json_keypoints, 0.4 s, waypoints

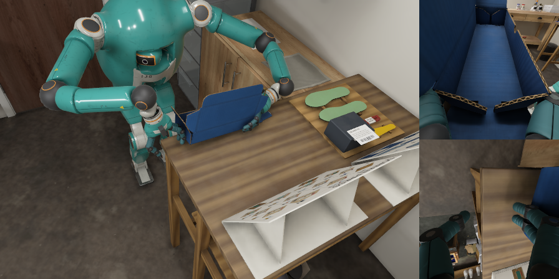R 574 -137 894, 8 25 -96, -7 97 25, 71, tips 0 -41 145, 12 47 145, -12 47 145. L 547 162 882, 4 -96 -29, -100 -4 0, 113, tips 0 68 144, 12 -66 145, -12 -58 146. Base. Camera 1222 -403 1716, -56 37 -74, 49 87 7
{"right": {"points": [563.6, -166.9, 1009.8, 576.8, -180.8, 882.9, 570.4, -92.6, 905.4], "thumb": [0.0, -41.3, 145.2], "index": [11.5, 46.7, 145.4], "middle": [-11.5, 47.2, 145.4]}, "left": {"points": [542.7, 277.0, 916.9, 480.8, 159.7, 882.2, 613.3, 164.9, 881.8], "thumb": [0.0, 67.8, 144.4], "index": [11.5, -65.9, 145.4], "middle": [-11.5, -57.8, 146.3]}, "base": [0.0, 0.0, 0.000]}

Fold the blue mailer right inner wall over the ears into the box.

{"right": {"points": [555.1, -249.6, 1054.0, 563.6, -238.1, 926.4, 557.2, -156.4, 965.8], "thumb": [0.0, -41.7, 145.2], "index": [11.5, 41.6, 146.2], "middle": [-11.5, 48.5, 145.8]}, "left": {"points": [542.8, 250.2, 918.1, 482.8, 134.1, 882.4, 608.8, 137.3, 882.4], "thumb": [0.0, 65.3, 145.7], "index": [11.5, -62.4, 146.6], "middle": [-11.5, -53.5, 147.0]}, "base": [0.0, -0.1, 0.000]}
